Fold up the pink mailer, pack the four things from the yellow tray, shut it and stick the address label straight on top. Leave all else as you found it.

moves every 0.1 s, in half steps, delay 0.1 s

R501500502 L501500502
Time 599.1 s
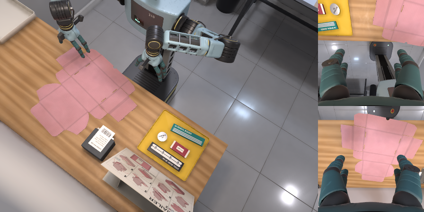C567 R421735418500600500584500445112t519434631i519566631m481566631r481434631e405693492 L511732391500600500416500555112t519566631i519434631m481434631r481566631e586691395

B496497500
B487490499
B474480498
B462472497
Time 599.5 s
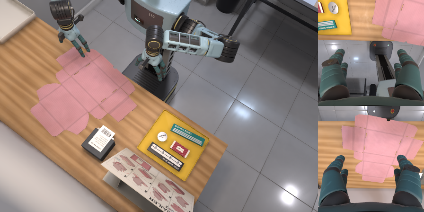C567 R421736421500600501584501445112t519434631i519566631m481566631r481434631e405693494 L511733393500600501416499555112t519566631i519434631m481434631r481566631e586691397

B455467496
B454465496
B457468497
B465474498
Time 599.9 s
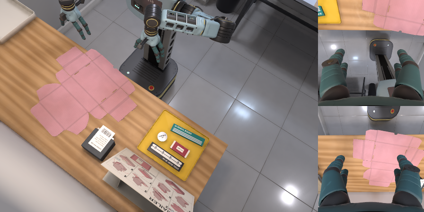C567 R419735447500600500583500444112t519434631i519566631m481566631r481434631e404693517 L509732419500600500417500556112t519566631i519434631m481434631r481566631e584691418

L501502493 B477483498
hold
hold
hold
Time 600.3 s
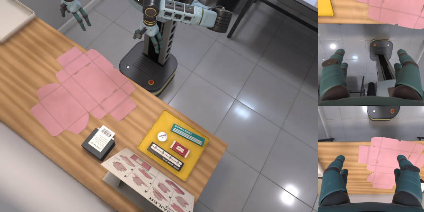C567 R418735457500600500583500444112t519434631i519566631m481566631r481434631e403694530 L507732429500600500417500556112t519566631i519434631m481434631r481566631e582691430

hold
hold
hold
hold
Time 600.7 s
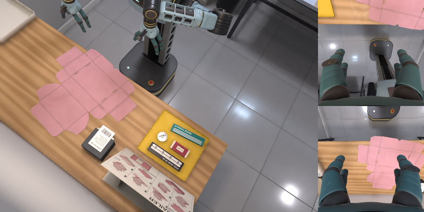C567 R418735456500600500583500444112t519434631i519566631m481566631r481434631e403693530 L508732427500600500417500556112t519566631i519434631m481434631r481566631e583691430

hold
hold
R501498502
hold
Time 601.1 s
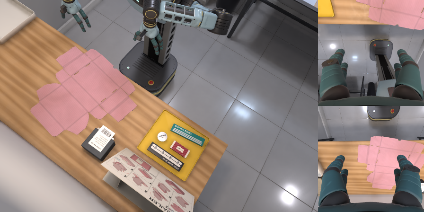C567 R418735455500600500583500444112t519434631i519566631m481566631r481434631e403693530 L508732427500600501417500556112t519566631i519434631m481434631r481566631e583691430

hold
hold
R490512491494502502500t500507500i500493500m500493500r500507500 L482514479504472500500t500493500i500507500m500507500r500493500
R479526481489504505500t500512500i500488500m500488500r500512500 L466528456510442502500t500488500i500512500m500512500r500488500
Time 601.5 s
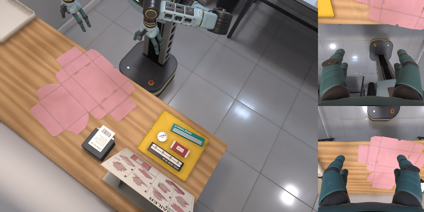C567 R418735456500600500583500444112t519434631i519566631m481566631r481434631e403693530 L508732427500600500417500556112t519566631i519434631m481434631r481566631e583691430

R470538471483506507500t500512500 L451540436514420503500t500488500i500512500m500512500r500488500
R467542469482506508500t500511499i500489499m500489499r500511499 L446544430517412504500t500489500i500511500m500511500r500489500e455500482
R467542469482506508500t500511500i500489500m500489500r500511500 L446546432515410504500t500489500i500511500m500511500r500489500
R468540470482506508500t500511500i500489500m500489500r500511500 L446544432514408503500t500489500i500511500m500511500r500489500
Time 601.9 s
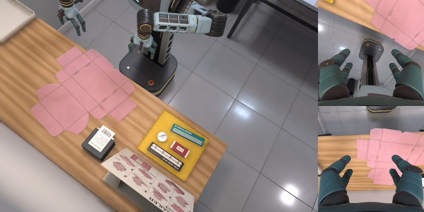C567 R413741451496600492581498442087t519449631i519552631m481552631r481448631e402696530 L500738417497600509401496516088t519552631i519447631m481447631r481553631e577692427

R468540470482506508500t500512500i500488500m500488500r500512500 L446544432514408503500t500489500i500511500m500511500r500489500
R468542470482506508500t500512500i500489500m500489500r500511500 L446544432514408503500t500489500i500511500m500511500r500489500
R465542469480506509500t500512500i500489500m500489500r500511500 L446546430515408504500t500489500i500511500m500511500r500489500
R467542469480506509500t500505500i500489500m500489500r500511500 L446544432513410505500t500496500i500511500m500511500r500489500
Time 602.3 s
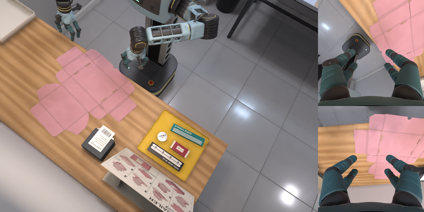C567 R407748445492598483579496439060t519463631i519540631m481540631r481460631e400698530 L491745406491599514406496465062t519538631i519460631m481460631r481540631e569693424

R467540469480508509500t500504500i500495500m500495500r500505500 L446544432513410505500t500495500i500505500m500505500r500495500
R469540470482508508500t500502500i500495500m500495500r500505500 L446544432513410505500t500496500i500505500m500505500r500495500
R468542470482506508500t500509498i500489498m500489498r500511498 L446546432513410514500t500490499i500512498m500512498r500488498
R467542469482506508500t500501500i500498500m500498500r500502500 L448546431510412524500t500498499i500502499m500502499r500498499
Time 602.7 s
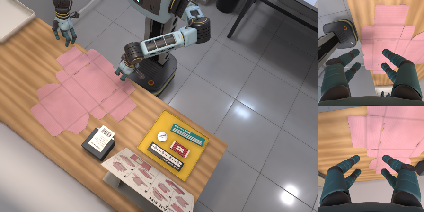C567 R402755439487595473577493436047t519469631i519532631m481532631r481468631e399702530 L482753394481597516435500424048t519532631i519467632m481467632r481533631e561696422

R467542469482506508500 L448546431510414533500
R468540470480506509500 L448546431508414538500t500503500i500496500m500496500r500503500e511546480
R468542470480506509500i500502500m500502500r500498500 L448546431508414538500e512548482
R467542469480506509500 L447546433506414539500e504538485
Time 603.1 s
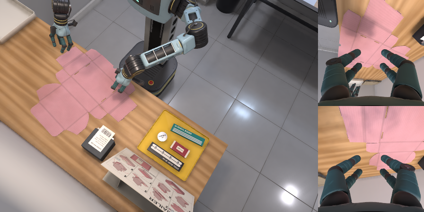C567 R396762434482591464575489435044t519470631i519530631m481530631r481470631e397705530 L472760383460591507479498402044t519530631i519470631m481470631r481530631e560701419

R467542469482506508500 L447544433506414539500e497532488
R467542469482508508500 L445544434507414541500e487530490
R467542469481506506500e500518485 L445544434507416541500e476534489
R467540469479506507500e499520483 L445546434507416541500e464532492
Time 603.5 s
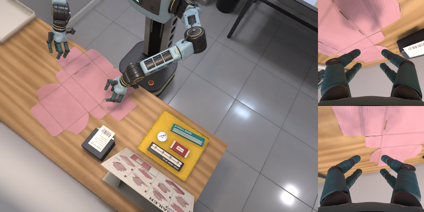C567 R390769428476586456573486433045t519469631i519530631m481530631r481470631e397709528 L463768371443581486527502404045t519530631i519469631m481469631r481530631e560707417

R469542468480506509500 L445546434506414539500e447528494
R470540471482506508500 L446544441507420536500e434526498
R479528481487504506500 L458530459504442529500e445520500
hold
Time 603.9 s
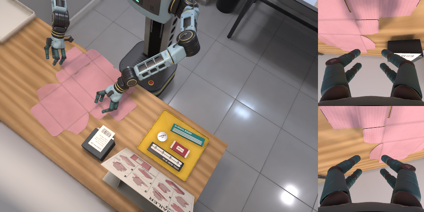C567 R385776422472580448572482433045t519469631i519530631m481530631r481470631e397712526 L454775359440571462566515426045t519530631i519469631m481469631r481530631e552712415

R497502499496502502500
hold
hold
hold
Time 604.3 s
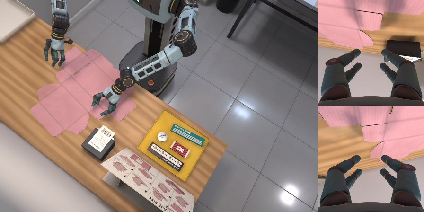C567 R384777421470579446571481432045t519469631i519530631m481530631r481470631e396713525 L452776357440567456571519432045t519530631i519469631m481469631r481530631e549713416

R500500500
hold
L502498506
hold
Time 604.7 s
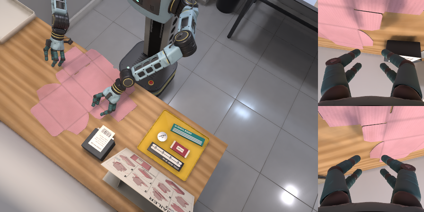C567 R384777421470579446571481432045t519469631i519530631m481530631r481470631e397713525 L452777357440567456571519432045t519530631i519469631m481469631r481530631e549713416

hold
hold
R503532501e496530495 L503532503e498528494
R503564501e495548489 L504564505e498554490
R503594501e494562485 L505594507502498499500e498578490
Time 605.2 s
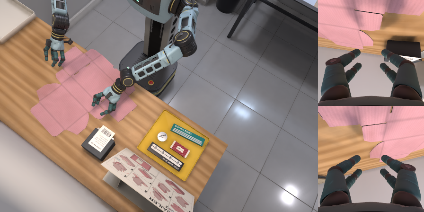C567 R384778421470579446571481432045t519469631i519530631m481530631r481470631e396713525 L452777357440567456571519432045t519530631i519469631m481469631r481530631e549713415

R504598500498498501500e496566486 L505598507e496580491
R507578501e498558490 L505578507e496562495
R509552505e498546496 L505552507e497544497
R507532506e498534496 L504532509
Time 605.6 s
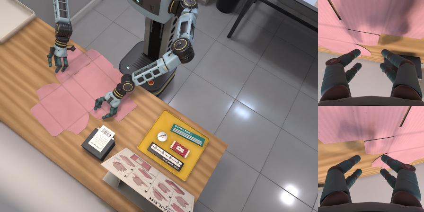C567 R384793421471579446572481433045t519469631i519530631m481530631r481470631e396724523 L453792358441568456572519433045t519530631i519469631m481469631r481530631e549725414

R507524506e499526498 L502524510
R510516502e500518496 L501516513e502520499
R516508502e501512493 L501508517e506522499
R520504500e501512497 L500502520e506512499
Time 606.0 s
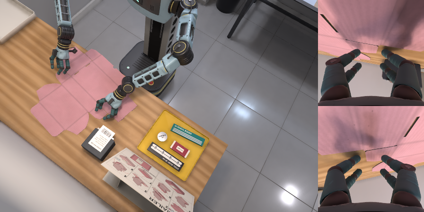C567 R385797421470578446572481433045t518469631i519530631m481530631r481470631e395728523 L453797359441568456572519433045t518530631i519469631m481469631r481530631e549728414

R524504500502500499500e501514497 L502502525502500499500e506506499
R527504512505496496500e497516508 L519502538508498494500e520492500
R534504524508490492500e495512509 L539502555515496489500e533484496
R539504535510486489500 L555502566521494484500e543476499
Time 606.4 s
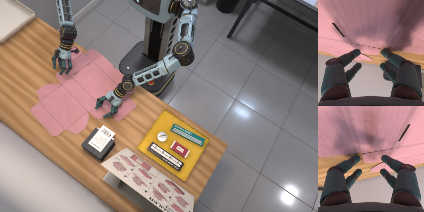C567 R389798421471579446572482433045t518469631i519530631m481530631r481470631e395729523 L453797363442569457572519433045t518530631i519469631m481469631r481530631e551729413

R541504539512484488500t502500500 L563504571524492481500t501501501e541472500
R541504539512482488500 L564504573526492480500
R541506539514482487500t502499500 L564506573525492478500t501501501
R541506539514482487500 L562506573528492479500
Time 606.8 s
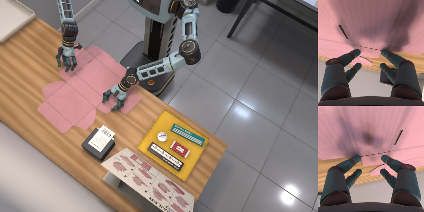C567 R395798427479584449577482439044t519470631i519530631m481530631r481470631e394729527 L463797373450578463576520438044t518530631i519469631m481469631r481530631e558725413

R541506539512484488500 L561506572526492480500
R535506535509488492500 L550506559520494485500t501502500
R528504529t500498501 L534504544
R515494520 L518494523
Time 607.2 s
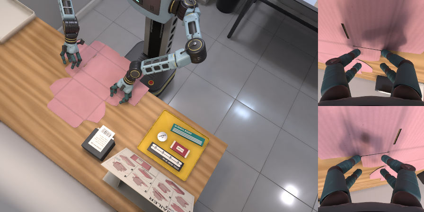C567 R401798433488588454581482445044t519471631i519530631m481530631r481470631e393729531 L472798385460587472581519444044t518529631i519469631m481469631r481530631e565722414

R502480510 L509480505504500498500t501503500
R488448498t500497501 L503446488
R480420493t500499500e500468504 L504420479t500501500e509468505
R482428495t500501500 L503428481t499499500
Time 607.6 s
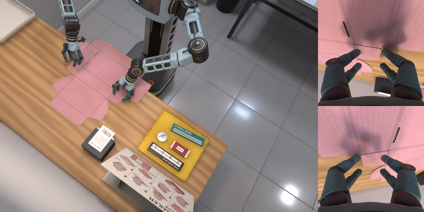C567 R402796435490589455582481445045t519469632i519530631m481530631r481470631e392728533 L474796387462589474581519445046t519532631i519469631m481469631r481530631e567721414

L502456490
R496484500
R498496501 Lt500499500
hold
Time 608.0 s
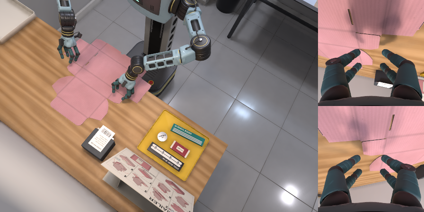C567 R400787434490588454582481445045t519469632i519530631m481530631r481470631e392724534 L475786384462589474581519445046t519531631i519469631m481469631r481530631e568718415

hold
hold
hold
R502498504
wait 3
R479500492488510477500 L498508545503500492500
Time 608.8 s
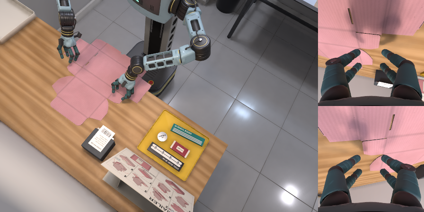C567 R400786435490589455582481445045t519469632i519530631m481530631r481470631e392724534 L475786384462589474581519445045t519531631i519469631m481469631r481530631e568717415

R458500483477520458500 L495516589505502482500
R446498480471526449500 L491522626509502474500
R450498485474524455500 L490524639510502472500
R459498485477520462500 L491524641510502474500e433482501
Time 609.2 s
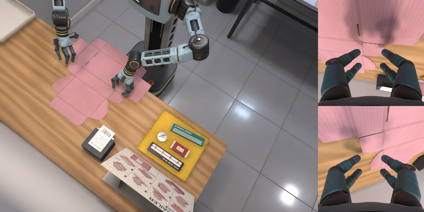C567 R395786432501585448572463441045t519470632i519530631m481530631r481470631e392727537 L474788395468592476582515445045t519531631i519469631m481469631r481530631e565716415

R464498487479518466500 L494524638510502474500
R466498486479518466500 L495520620509502476500
R464498487479518466500 L496518597508502479500
R463498485479518466500 L495516585508502483500e450528500
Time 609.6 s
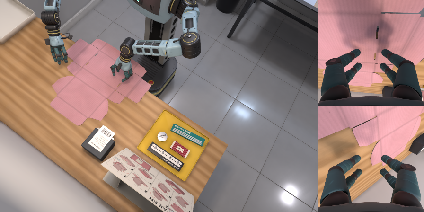C567 R389786429512577437555442440045t519470632i519530631m481530631r481470631e391732539 L472792417481597482583506445045t519531631i519469631m481469631r481530631e554714415

R463498485479518466500 L496518571507502486500e470596491
R466498486479518466500 L499528548e488614488
R468500486479518468500e506524498 L503538523e499598494
R468500486479518468500e505532491 L504536505e501556502
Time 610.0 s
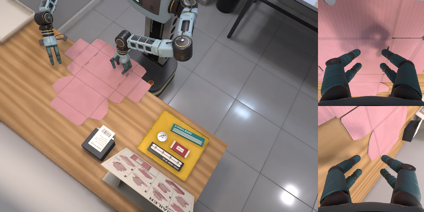C567 R383786427520566427536426443045t519470632i519530631m481530631r481470631e392737540 L471796429490598485583500444045t519531631i519469631m481469631r481530631e548724414

R471506482482516469500e509534485 L503528501e501530502
R480530469486512478500e514548461 L501518502e498518501
R497552453 L500514500e498512501
R528550438 Le498510501
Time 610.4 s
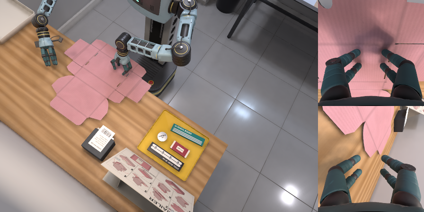C567 R378787423524554419517416448045t519470632i519530631m481530631r481470631e393742538 L472801430491599486583500444045t519531631i519469631m481469631r481530631e548731414

R552530434
R569510433
R574500433501500502500 Lt500499500m500500501
R576500434
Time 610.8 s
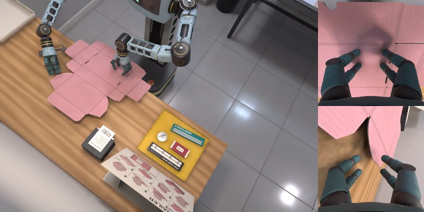C567 R383793413524552418514415450045t519470632i519530631m481530631r481470631e396746528 L472801430491599486583500444046t519531631i519469631m481469630r481530631e548732414

R570498439 L502500499
R552498458498498505500 L502484499504500498500
R530500478498496510500 L498470494507500495500t500498500m500501500
R515498494496494511500 L481468482512500493500t500499500
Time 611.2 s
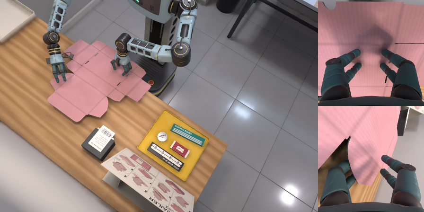C567 R395794403524553419515415449045t519470632i519530631m481530631r481470631e399746520 L472801430491599486583500444045t519531631i519469631m481469631r481530631e548732414

R509498500497492512500t500500499 L464478468517500488500t499500500
R505498502497492512500 L452490453520500487500t500501500
R504500500497492512500t499500499 L451498452519500488500
R504500500497492512500 L465510465512500493500
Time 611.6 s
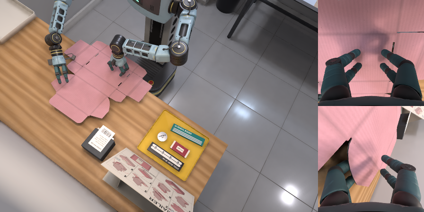C567 R396794402524553418523415452045t519470631i519530631m481530631r481470631e399746520 L467797425497600494583500444044t518530631i519469631m481470631r481530631e543731415

R507500501497492512500 L482522484
R507498501497492512500 L496532495
R508492503496490515500 L502532499
R513472510491478526500t501500501 L502526499m500499500
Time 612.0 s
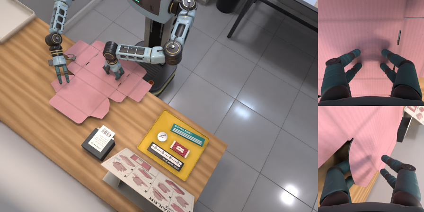C567 R397794402523553418531416455045t518469631i519530631m481530631r481469631e399746520 L463800421500600500583500444045t519531631i519469631m481470631r481530631e538733416

R518450516488464538500
R523440523486456548500 Lr500501501
R525438528484452553500t500502500 Li500500501
R530442533482450554500t500503500
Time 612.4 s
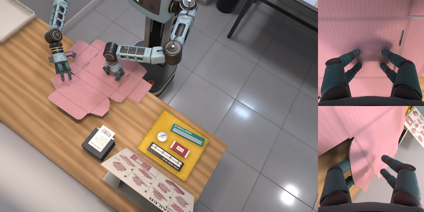C567 R399788404527552419552421467047t519467632i519530631m481530631r481469631e398744522 L462801421500600500583500444045t519531631i519469630m481470630r481530630e538734416

R530446539482450554500t500504499
R532452543479450553500 Li500500501m500498501
R531454547479452553500t500504499 Lt500500501
R533458551478450551500t500504499
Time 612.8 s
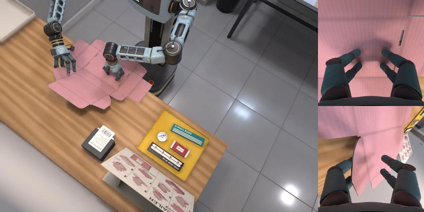C567 R404779410533552421579440493046t519468631i519530631m481530631r481469631e395742529 L462801421500600500583500444045t519531631i519470631m481470631r481530631e538734416

R533460556477450552500
R535466561476450550500 Li500500501m500497501
R538470568476450550500t499503500 Lr500501501
R541476576475448548500 Lt499499501
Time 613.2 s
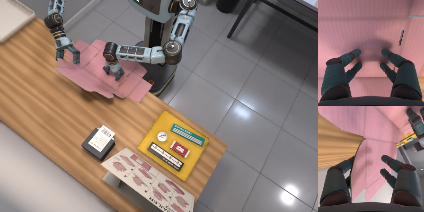C567 R409773419539552424591466524045t519469631i519530631m481530631r481469631e392740537 L462801421500600500583500444045t519531631i519470631m481470631r481530631e538734416

R541482574475450543500
R532488554482464529500
Li500500501m500497501
hold
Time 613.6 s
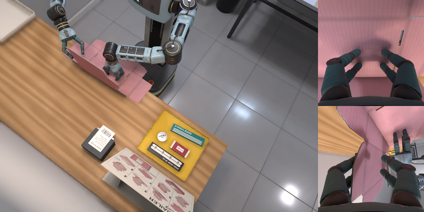C567 R415770431545552428586495550044t518470631i519530631m481530631r481469631e392740547 L462801421500600500583500444045t519531632i519470631m481470631r481530631e538734416

Lm500496501
R502500499
Rt501501499i500501500m500501500r500499500 Lt499500500
R493504479507510491500t501493499i500509500m500509500r500492500 Lr500502500
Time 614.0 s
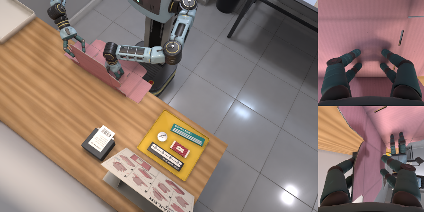C567 R416769432547552429585497553045t518470631i519530631m481530631r481469631e392740548 L462801421500600500583500444045t519531632i519470631m481470631r481530632e538734416

R480508448516526476500t501491499
R467518423525542461500t500491500r500493500 L504518500500500500500
R462526412531552450500t500495500r500496500 Lt500499500m500495501
R461534415532558443500t500499501r500497500
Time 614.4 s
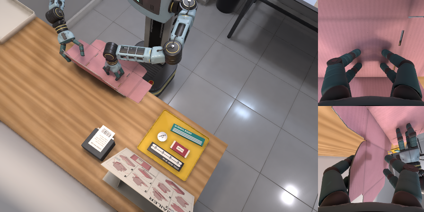C567 R413771424544552427590480540061t519461631i519538631m481538631r481461631e392741542 L462801421500600500583500445045t518531631i519470631m481470631r481530631e538734416

R461540421532562438500 Lr500502500
R460544428530564439500 Li500499500m500495500
R462548433529564437500r500501500
R470540450524552450500 L508502499
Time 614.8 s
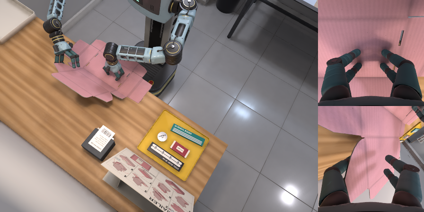C567 R406777412537552423584446503062t519460631i519539631m481539631r481459631e394742531 L463801421500600500583500445045t518530631i519469631m481469631r481530631e538734416

R483526470t499501500r500502500 L514476496500498500500
R493510488505516487500 L534466483500520500500
L558466468498554501500t500501500i500501500m500500501r500501500
L577480456500586500500m500503500r500499500
